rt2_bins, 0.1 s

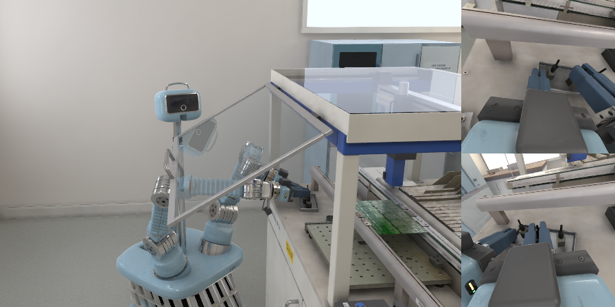R 607 39 878, 51 84 -19, 86 -52 0, 10. L 556 98 856, 75 51 -41, 56 -83 -1, 4. Camera 1428 -1399 1506, -61 74 -28, 77 63 0

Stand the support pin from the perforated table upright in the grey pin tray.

0 128 128 128 128 128 128 235 128 128 128 128 128 128 243
